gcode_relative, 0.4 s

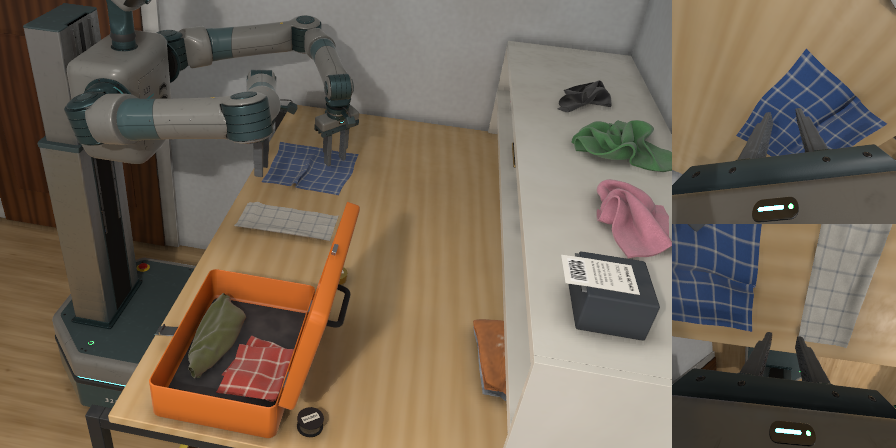R 426 15 101, 0 0 -100, 0 -100 0, 44. L 610 197 64, -1 17 -99, -72 -69 -11, 44. Base. Camera 875 -1581 1068, -11 81 -57, 98 18 6

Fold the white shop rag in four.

T1 G91 G1 X-3.0 Y49.9 Z-6.4 A-0.1 B0.0 C0.0 S44.3
T2 G91 G1 X13.9 Y12.6 Z-0.5 A-3.1 B-1.0 C14.5 S43.7
